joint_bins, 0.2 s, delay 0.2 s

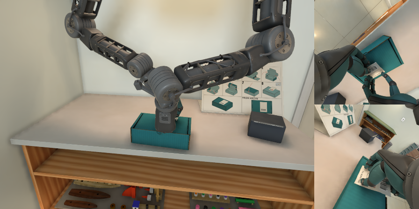R joints -23 38 -56 116 -154 40 143, 69 -26 92, -7 3 -100, 5 100 2, 36, tips 15 21 124, 21 73 126, 4 72 125, -13 73 121. L joints 14 9 -65 82 44 -98 57, 151 -32 105, -94 5 -34, -34 2 94, 0, tips 15 -40 124, 24 -51 125, 6 -51 125, -10 -43 56. Torso joints 601. Base. Camera 738 14 387, -92 -12 -36, -14 99 2

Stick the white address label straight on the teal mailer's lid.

129 127 128 124 130 126 126 97 128 128 128 128 128 128 128 128 128 128 128 128 127 129 127 130 127 128 129 0 128 128 128 128 128 128 128 128 128 128 128 128 128 128 128 128
